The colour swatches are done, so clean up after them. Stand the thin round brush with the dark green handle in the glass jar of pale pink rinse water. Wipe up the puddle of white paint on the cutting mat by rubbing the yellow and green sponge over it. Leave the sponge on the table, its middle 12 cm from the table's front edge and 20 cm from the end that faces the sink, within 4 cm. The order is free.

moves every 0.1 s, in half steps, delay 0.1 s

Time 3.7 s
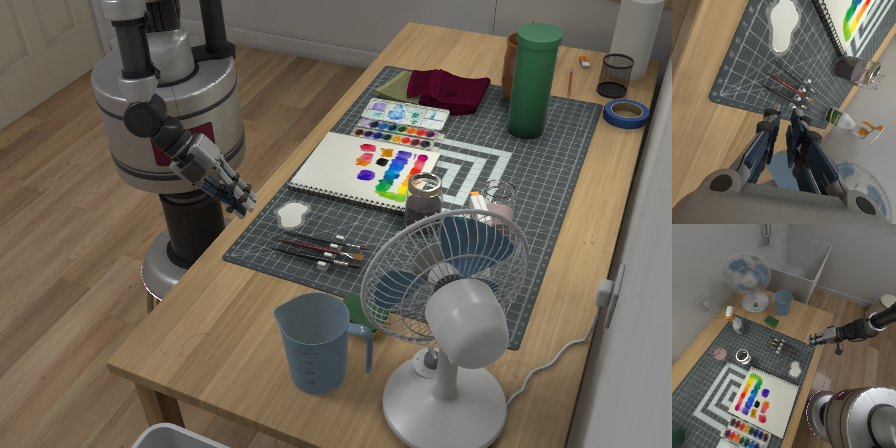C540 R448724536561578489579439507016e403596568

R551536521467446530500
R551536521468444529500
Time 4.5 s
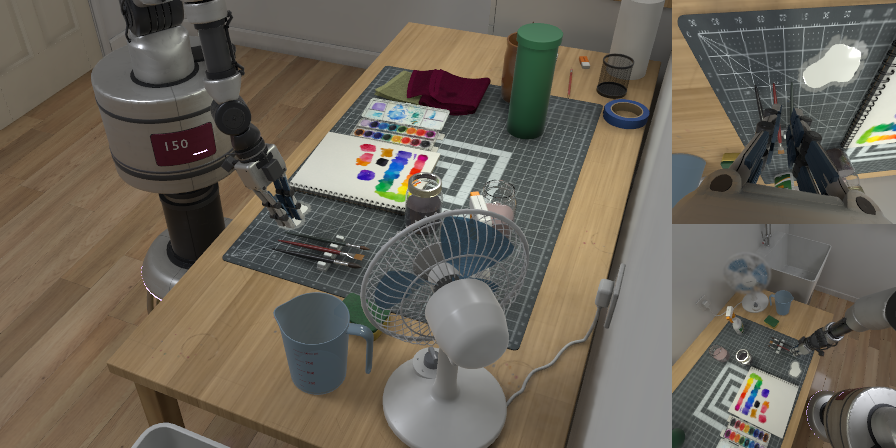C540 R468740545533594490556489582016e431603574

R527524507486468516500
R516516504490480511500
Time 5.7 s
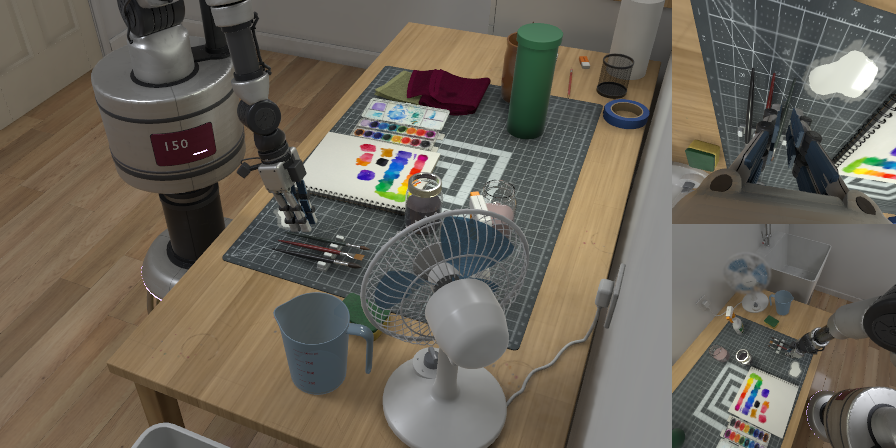C540 R474743545528595487542500591016e437605576

R508502498
hold
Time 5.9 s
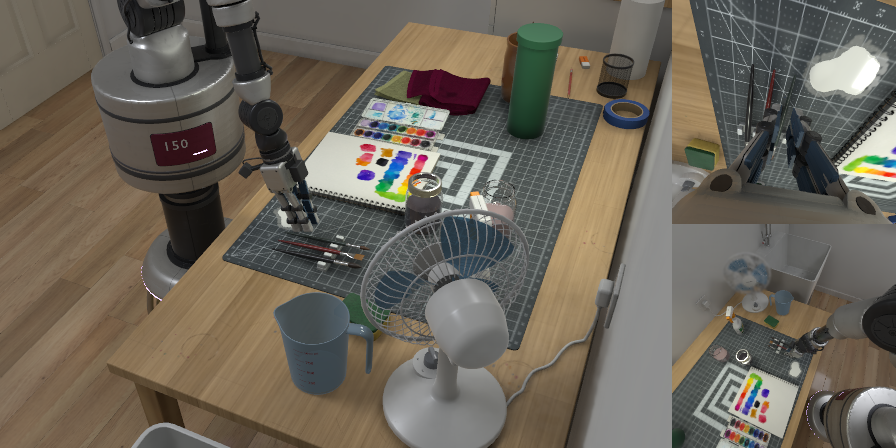C540 R475743545528595487542500591016e438605576

hold
hold
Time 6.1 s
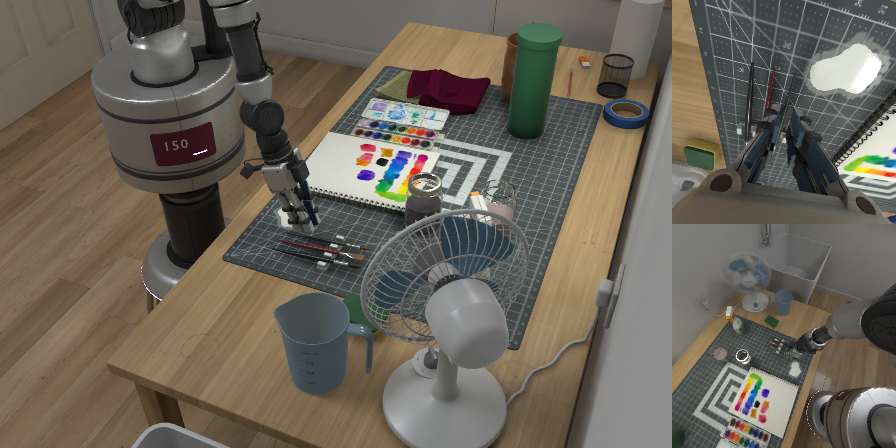C540 R475743545528595487542500591016e438606576

R503508497
R507516496500502500500
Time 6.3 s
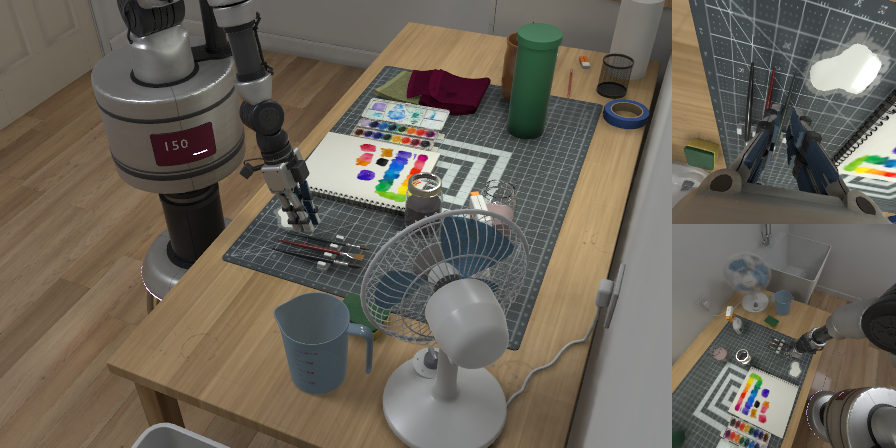C540 R475744545528595487542500591016e438606576

R509524495
R509526495
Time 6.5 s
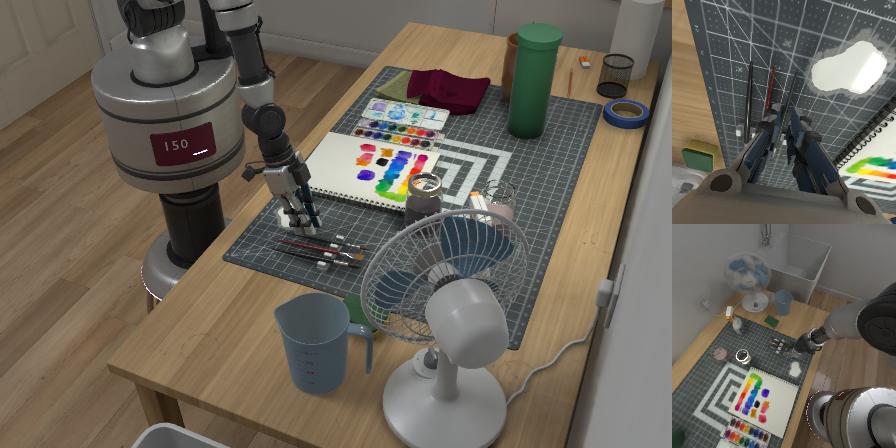C540 R476746545527595487543500590016e439608575

R507522496
R505518497
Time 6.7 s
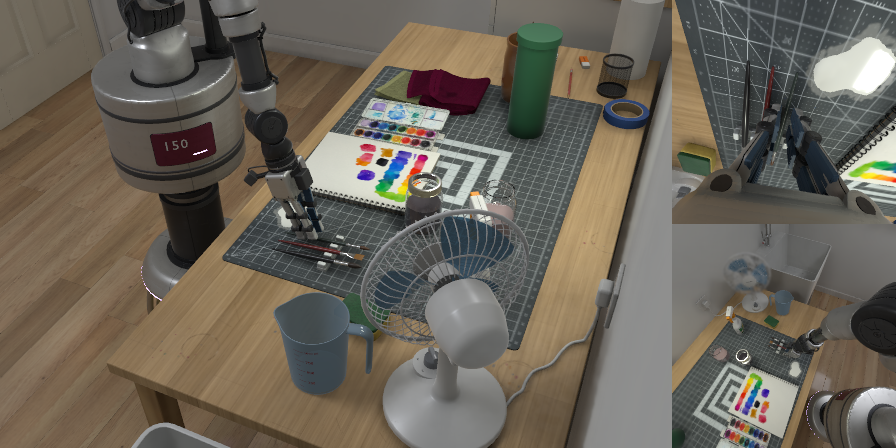C540 R477749544527595487543500590016e441611574

R503512497
R504508499
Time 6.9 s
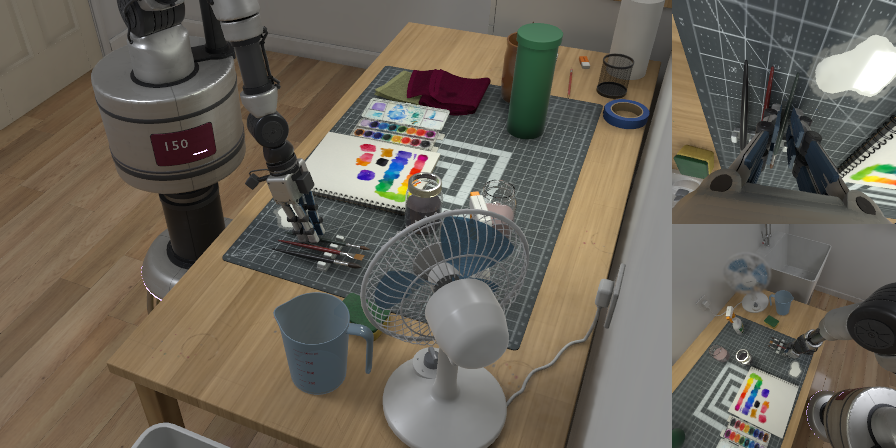C540 R477750544527595487543500590016e441612574

hold
R500502500
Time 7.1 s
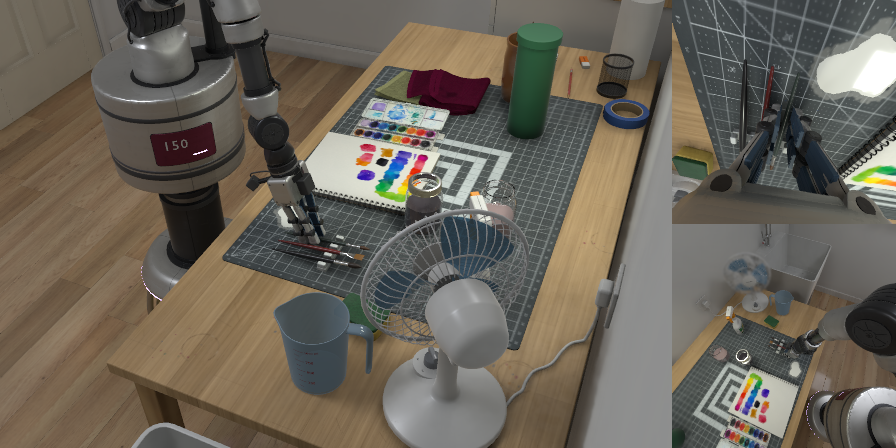C540 R477751544527595487543500590016e441612574

hold
R500502500502500499492
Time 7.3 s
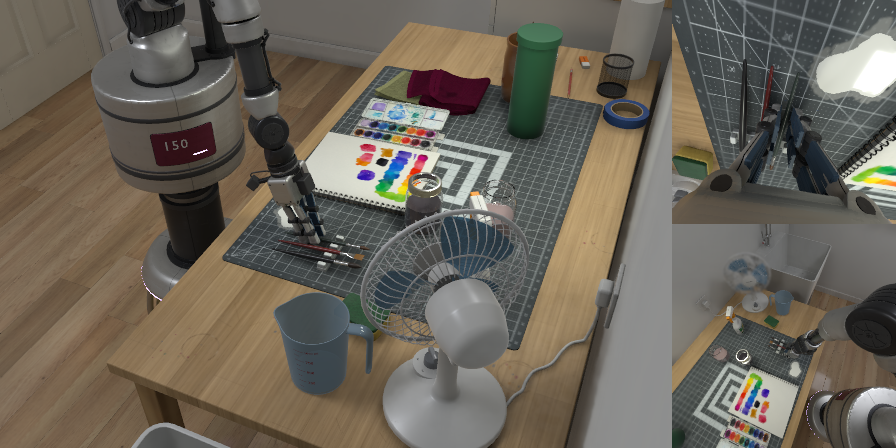C540 R477751544528595487543500590016e441612574

R500502500502500499492
R500502500500500500492
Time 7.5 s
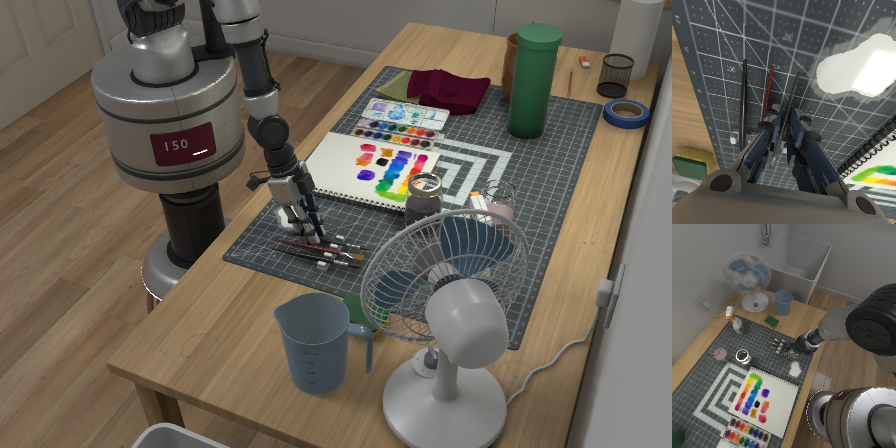C540 R477751544528595488543499590010e441612573

R500500500500500500490
hold
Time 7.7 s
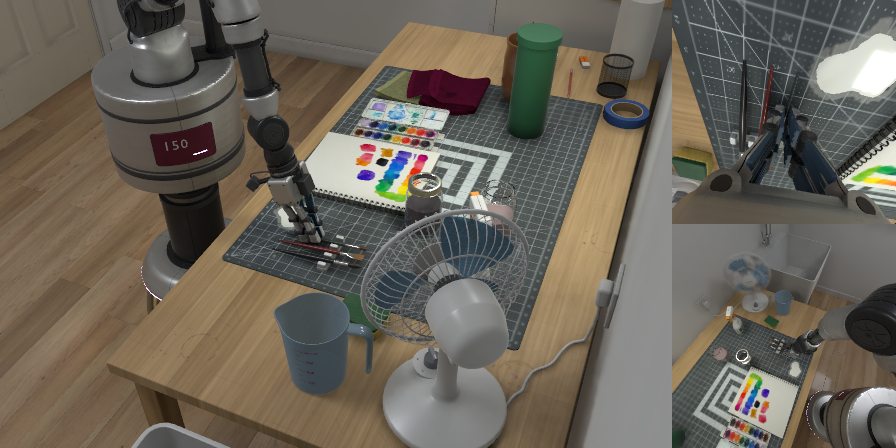C540 R477751544528595487543500590007e441612573

hold
hold
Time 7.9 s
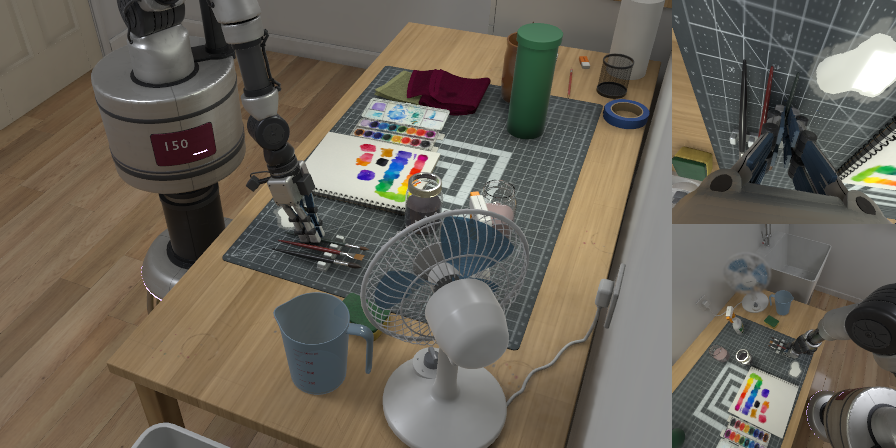C540 R477751544528595488543499590006e441612573

R500492500
R500484500
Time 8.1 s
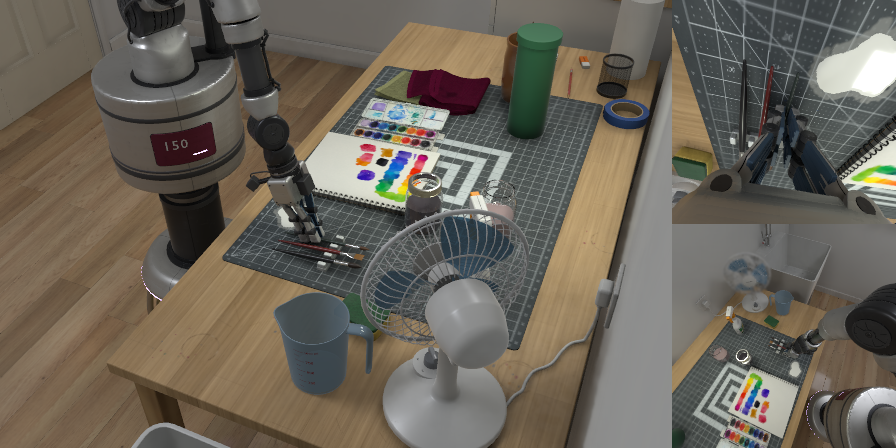C540 R477750544528595488543499590006e441612573

R500470500
R500462500
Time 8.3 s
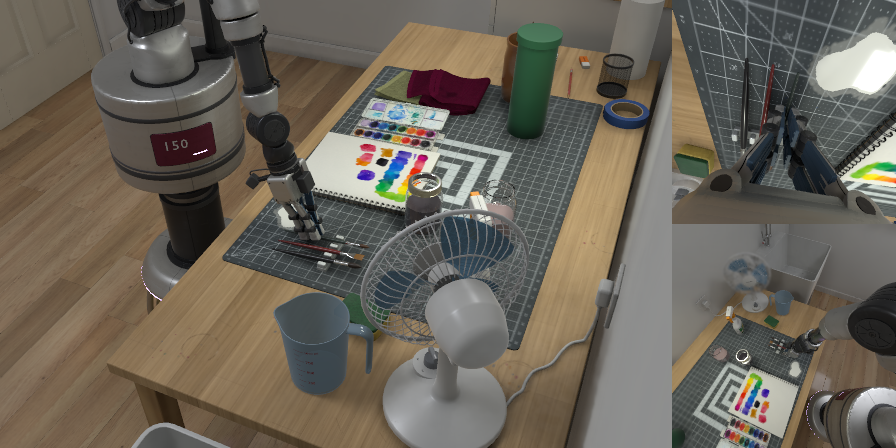C540 R477747544528595488543499590006e440610575

R500460500
R498466501
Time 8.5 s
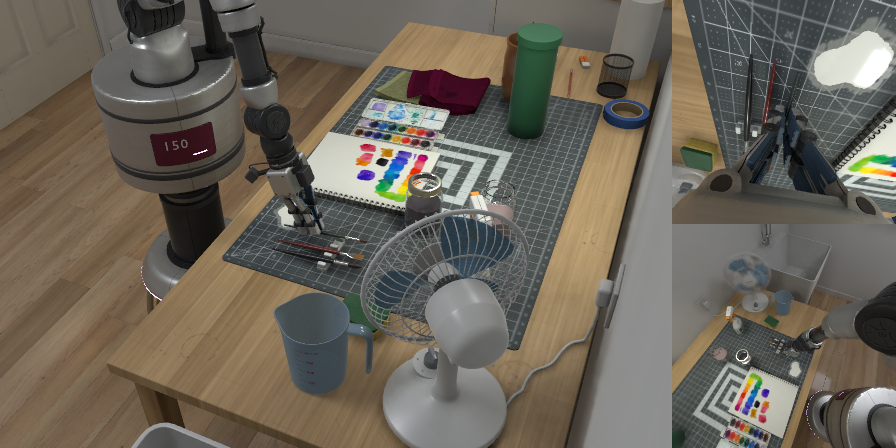C540 R477743544528595487543499590006e439606576

R500476500
R500484500
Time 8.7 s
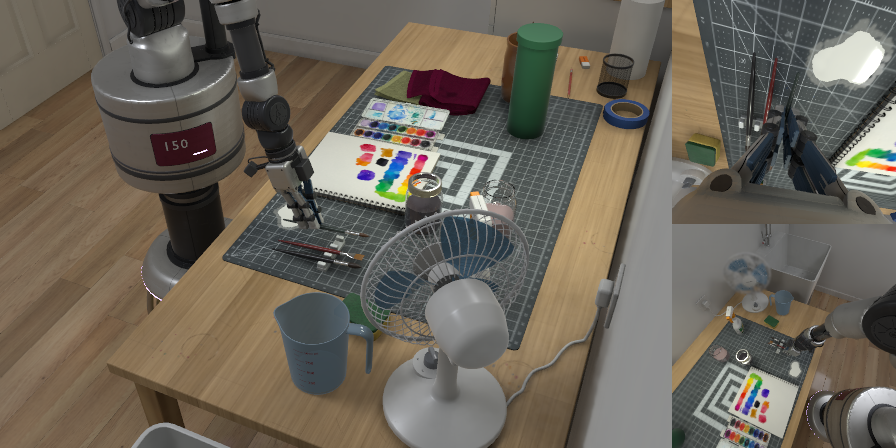C540 R477740544528595488543499590006e438604577

R500492500
hold
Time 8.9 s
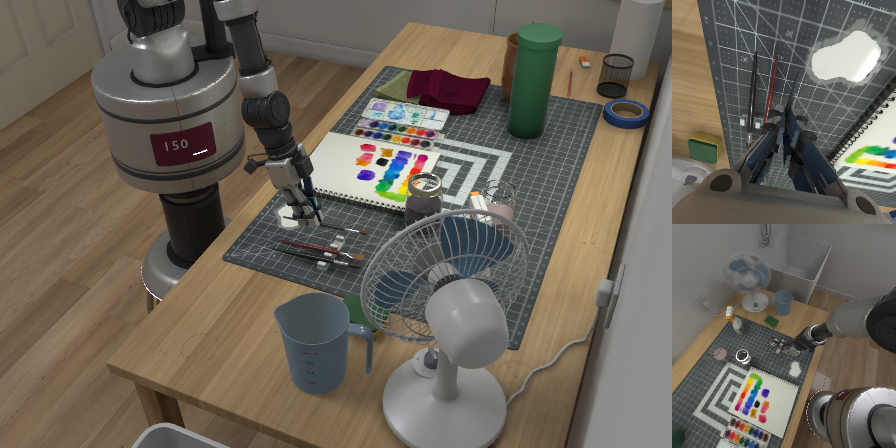C540 R477739544528595488543499590006e437603578

hold
R510494499501506498500
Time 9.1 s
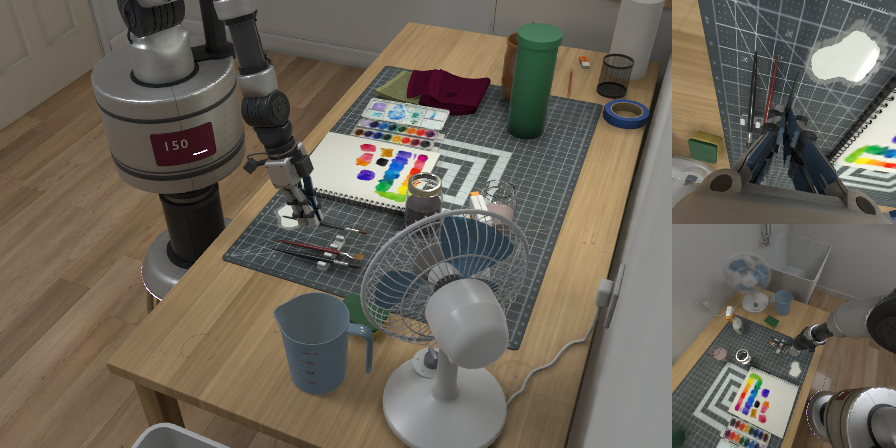C540 R477739544528595488543499590006e437603578

R521486501505516495500
R537472500509528487500
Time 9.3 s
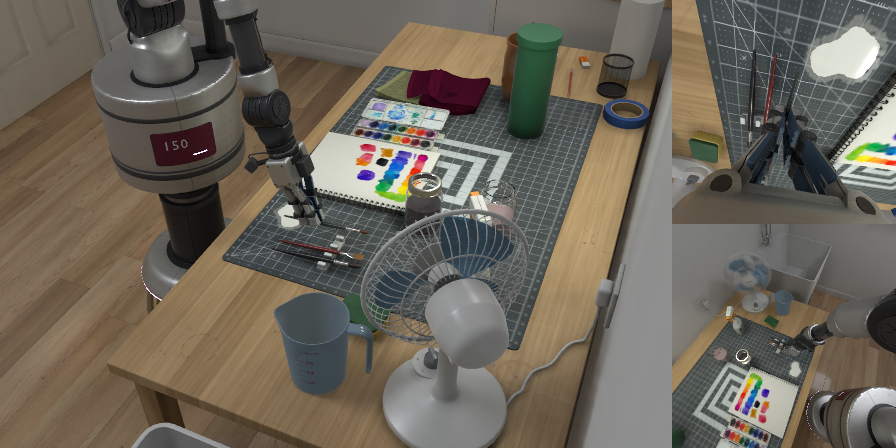C540 R479738544529595488547497588006e438603579

R554460500514540482500
R573450501520550476500
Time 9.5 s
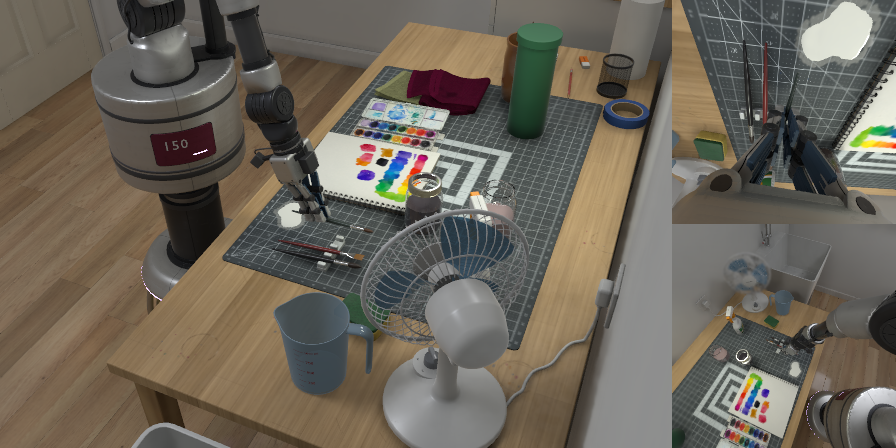C540 R484734544533594488558490581006e438601580

R583448503526558474500
R587446501528560472500
